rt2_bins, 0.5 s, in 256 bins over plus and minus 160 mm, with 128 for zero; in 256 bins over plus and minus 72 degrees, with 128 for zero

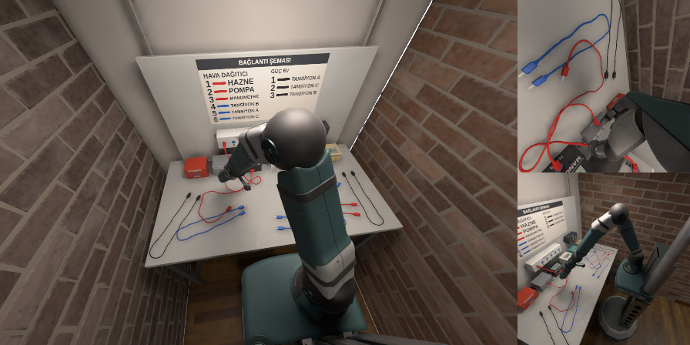R 550 221 163, 62 -34 -71, 8 92 -38, 19, tips 15 23 124, 15 71 125, 6 43 74. Base. Head -7 50. Camera 16 164 811, 64 -8 -77, -12 -99 0

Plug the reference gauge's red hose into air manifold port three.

0 68 159 88 162 124 114 204 128 128 128 128 128 128 128 128 128 128 128 128 128 128
